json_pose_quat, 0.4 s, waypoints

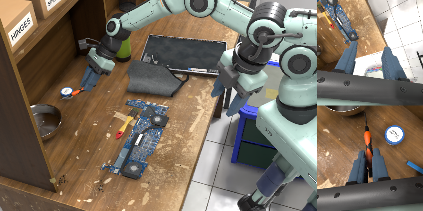R 507 -547 64, 63 9 -77, 16 -99 1, 14. L 309 -52 329, 14 -21 -97, -10 97 -22, 48. Camera 716 441 925, -31 -64 -70, -90 44 -1
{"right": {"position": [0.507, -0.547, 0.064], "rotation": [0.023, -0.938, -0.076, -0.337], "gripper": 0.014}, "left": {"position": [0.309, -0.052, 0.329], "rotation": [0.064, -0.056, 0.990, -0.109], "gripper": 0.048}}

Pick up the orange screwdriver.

{"right": {"position": [0.459, -0.459, 0.115], "rotation": [-0.007, -0.958, -0.189, -0.215], "gripper": 0.000}, "left": {"position": [0.329, -0.141, 0.235], "rotation": [0.094, -0.234, 0.895, -0.367], "gripper": 0.030}}
